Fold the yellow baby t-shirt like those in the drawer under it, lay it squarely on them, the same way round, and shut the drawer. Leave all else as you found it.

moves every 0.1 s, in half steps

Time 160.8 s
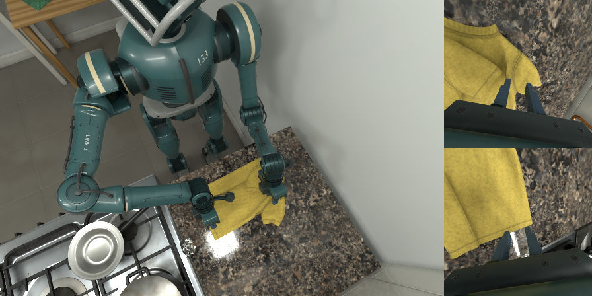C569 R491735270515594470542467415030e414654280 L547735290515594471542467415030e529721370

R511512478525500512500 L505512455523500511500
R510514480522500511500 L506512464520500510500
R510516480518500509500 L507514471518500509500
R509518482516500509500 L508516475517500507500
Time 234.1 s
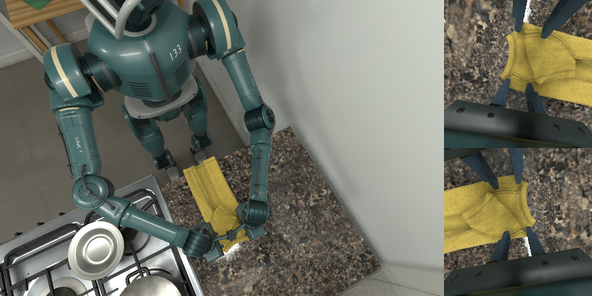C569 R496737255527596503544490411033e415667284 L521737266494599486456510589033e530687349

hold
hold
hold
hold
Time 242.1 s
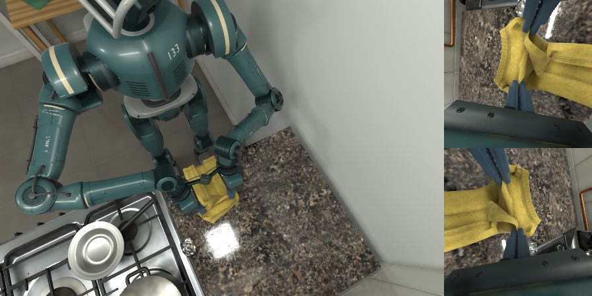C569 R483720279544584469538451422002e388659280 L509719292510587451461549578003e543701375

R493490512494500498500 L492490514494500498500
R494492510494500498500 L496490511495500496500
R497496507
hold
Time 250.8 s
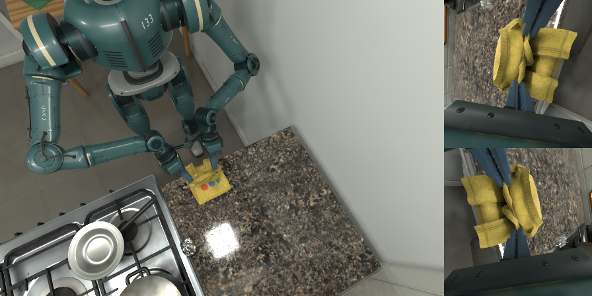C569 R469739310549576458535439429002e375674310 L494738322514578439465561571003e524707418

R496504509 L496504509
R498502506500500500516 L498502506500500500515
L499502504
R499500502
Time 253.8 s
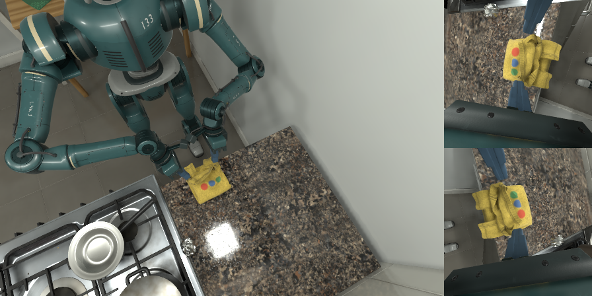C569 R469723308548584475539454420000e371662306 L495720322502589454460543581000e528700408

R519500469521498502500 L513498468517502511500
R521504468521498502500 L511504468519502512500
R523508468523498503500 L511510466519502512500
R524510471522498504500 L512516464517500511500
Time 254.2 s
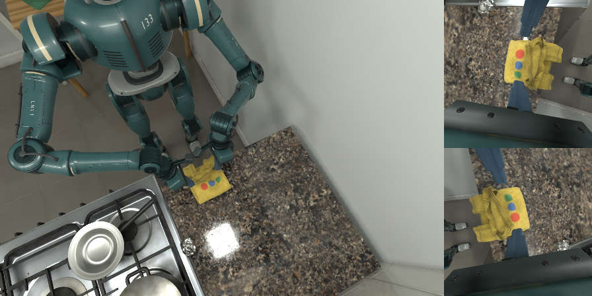C569 R474724302546588490542468415000e375662306 L497721316493594467458528587000e526697399

R524516473520498504500 L511520466515500510500
R520520476518498503500 L508524469513500510500
R516524481516500504500 L507526473512500507500
R514526486512500503500 L504528478510500506500
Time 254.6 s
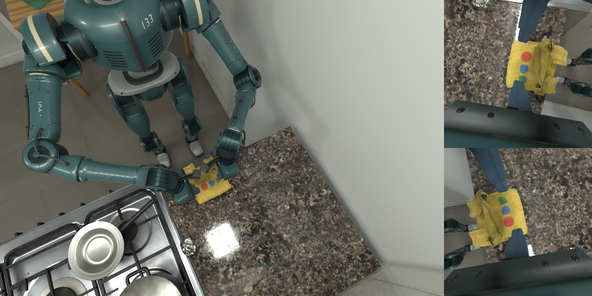C569 R478728296544590502543481412000e382665307 L499726309487596477457515589000e522694392

R513530490510500502500 L501530486509500506500
R509532495507500503500 L501530492506500502500
R506530496505500504500 L500528494504500501500
R504530500503500503500 L499526497
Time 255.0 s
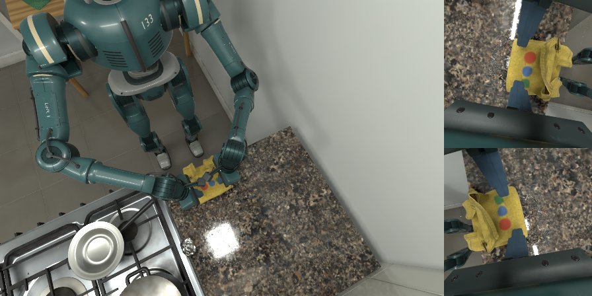C569 R480735295542591508544488411000e387668309 L500732307484597482456510590000e520694389

R502528501504500501500 L498526499502500501500
R501526503504500501500 L497524501504500501500
R502522501504500501500 L497520501
R502512501
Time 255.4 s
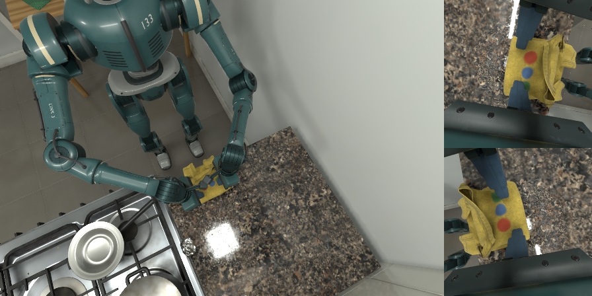C569 R481740295540591511544491411000e389671310 L499737307483597484456507590000e519695389

R500504500 L500504500
hold
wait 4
R500502500
hold
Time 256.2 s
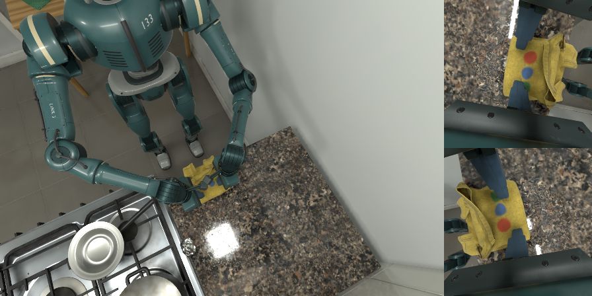C569 R481741295540591511544491411000e389672311 L499737307483597484456507590000e518696389

R502502501
R502502501
R502504501
hold
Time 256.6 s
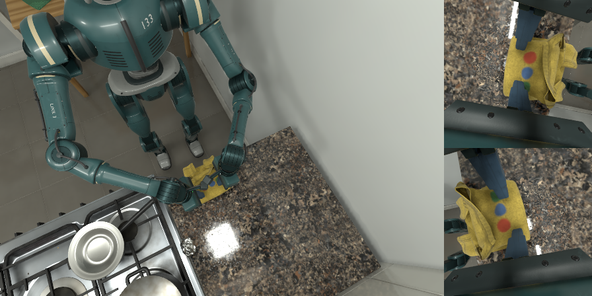C569 R481741295540591511544491411000e390672311 L499737307483597484456507590000e518696389

hold
R500502500
hold
R502502501
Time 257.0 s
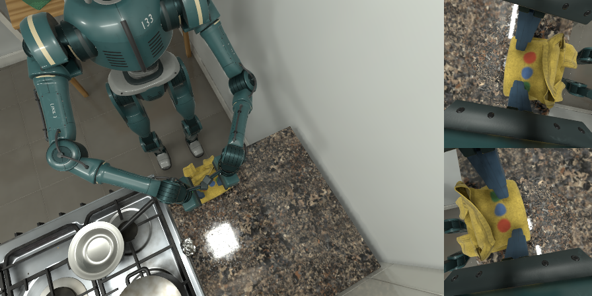C569 R481742295540591511544491411000e390672311 L499737307483597484456507590000e518696389

hold
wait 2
R500502500
L499500504
L497500507
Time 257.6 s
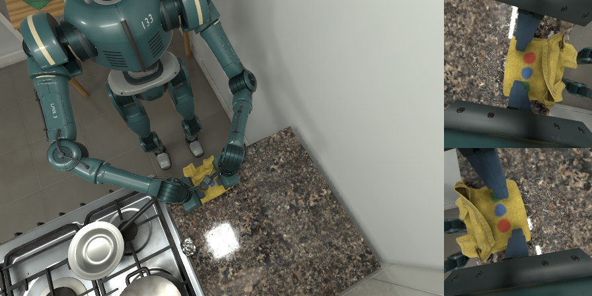C569 R481742295540591511544491411000e390672311 L499737307483597484457507590000e519696389

L495500513
L492500514
R500502500 L491502516
L491502518
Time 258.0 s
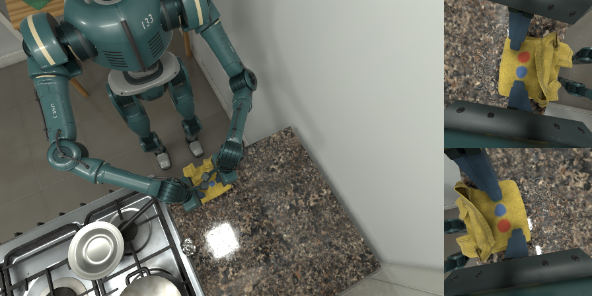C569 R481742295540591511544491411000e390672311 L497737310483597483456508590000e519697391

L490502520
L490500520500498500500
R502502501 L490500520
L489502522
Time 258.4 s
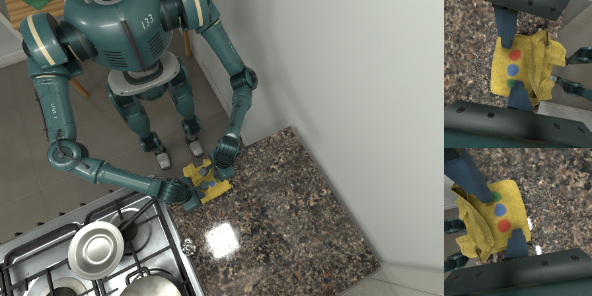C569 R481742296540591511544491411000e390673311 L495737314483597483456508589000e520699395

L489502522498500499500
L487502523
L487502523498500499500
R501502498 L489502523496500499500
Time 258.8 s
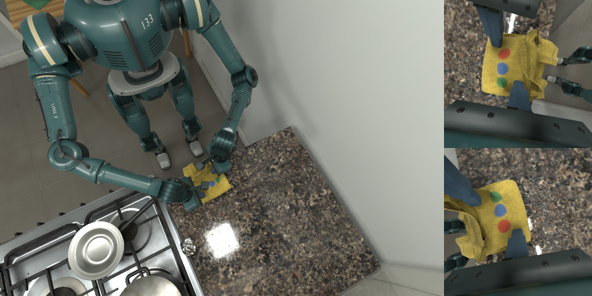C569 R482742296540591511544491411000e391673311 L493738318484597482456509589000e521701399

L489502523496500499500
L489502522494500498500
L489502522494500498500
L489502522495500496500
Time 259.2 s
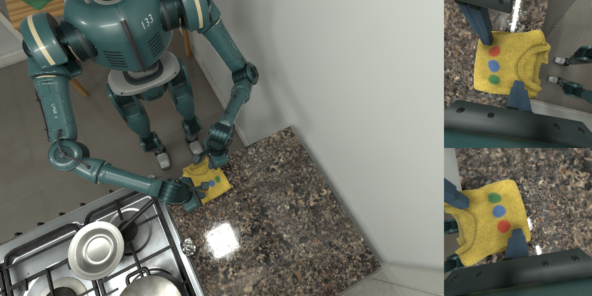C569 R482743295540591511544491411000e391673311 L490738323486596478456513589000e522703404

R502502501 L492504520495500496500
L492504520493500497500
L490504520493500497500
L490504520494500498500
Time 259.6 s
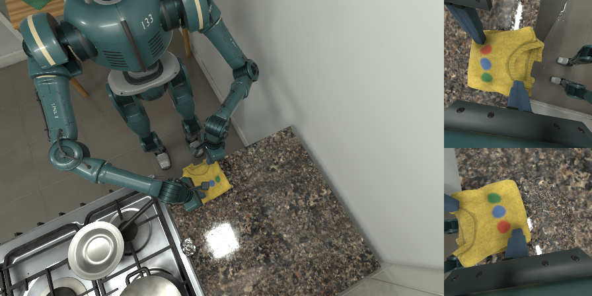C569 R482743296540591511544491411000e391673311 L488739328488596474456519588000e523705409

L491504516494500498500
R500502500 L492502514493500497500
L494502515493500497500
L494504515494500498500
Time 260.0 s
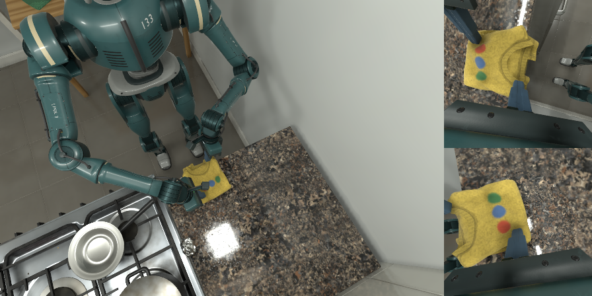C569 R482743296540591511544491411000e391673311 L487740331490595469457524587000e523706413

L493504512496500499500
R500502500 L494504510496500499500
L497502507
hold
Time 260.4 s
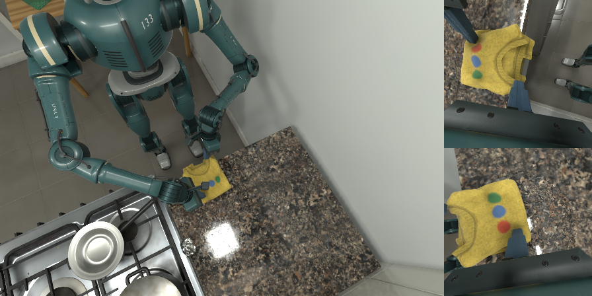C569 R482743296540591511544491411000e391673311 L485740333492594466457527586000e524707416

R502502501 L499500502
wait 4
R500502500
R501500498
R499494497 L499500504498502499500
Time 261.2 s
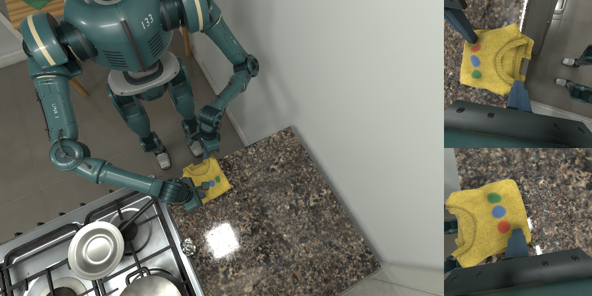C569 R482743296540591511544491411000e391673312 L485740333491594466457527586000e524707416

R497488497497500501500 L498500506
R497484497 L497500507
R496480499498500499500 L496498509498500499500
R494474498498502499500 L496496509
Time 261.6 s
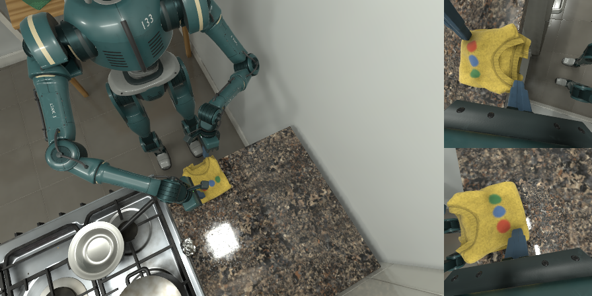C569 R481740295540591509544490411000e390671311 L485740335492593465458528586000e524707418

R493466502494500500500 L496492509499500497500
R493458506489500500500 L496490509499500497500
R492448510486502499514 L498488510498500499514
R493438512480502496510 L501484509498500499508
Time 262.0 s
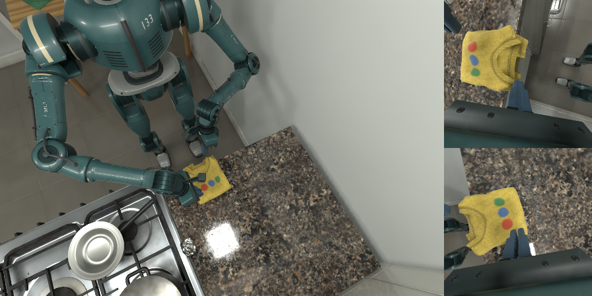C569 R480730296541591501543481412008e386666308 L484738337493593464458530586002e525707419

R491432516475502497519 L502480507499500497514
R489428522473502498500 L502476507
R489430528473502498520 L504476506499498497510
R489432532473504498500 L505476504499498497500
